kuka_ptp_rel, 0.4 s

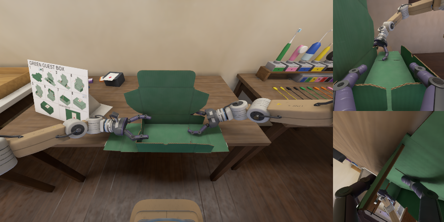R joints 94 38 -126 83 1 34 -51, 484 -116 31, 11 84 -52, -86 -19 -48, 53, tips 0 -35 146, 0 35 147. L joints 60 44 -83 82 -12 52 142, 426 90 81, -1 -100 -4, -100 1 0, 89, tips 0 52 146, 0 -54 147. Torso joints 392. Base. Head 0 44. Camera 113 0 485, 72 0 -70, 0 -100 0

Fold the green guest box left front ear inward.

R: PTP_REL {A1 -0.02, A2 -0.07, A3 0.02, A4 -0.15, A5 -0.01, A6 0.09, A7 0.05}
R: GRIP(58.2)
R: SET_thumb({thumb_x 0.0, thumb_y -1.6, thumb_z 0.6})
R: SET_index({index_x 0.0, index_y 1.3, index_z -0.5})
L: PTP_REL {A1 -0.10, A2 -0.44, A3 0.05, A4 -0.08, A5 -0.03, A6 -0.36, A7 -0.05}
L: GRIP(92.4)
L: SET_thumb({thumb_x 0.0, thumb_y 1.1, thumb_z -0.8})
